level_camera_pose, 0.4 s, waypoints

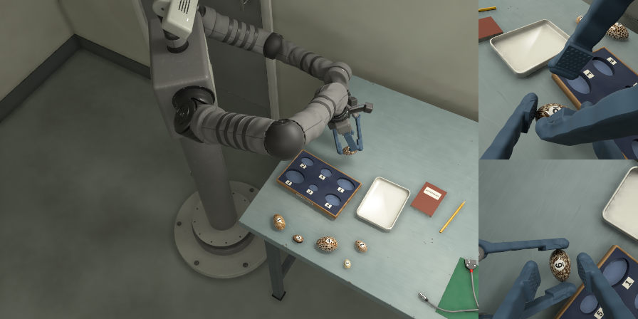R 221 1409 998, 31 95 4, 14 0 -99, 47. L 221 1460 999, 11 62 -78, -99 0 -14, 52. Camera 1540, -9 83 56, 99 11 0
R555852500531595504514500401047 L555865500511562422401500486052

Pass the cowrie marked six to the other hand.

R557865500530595505516500401047 L555865500511562422401500486049
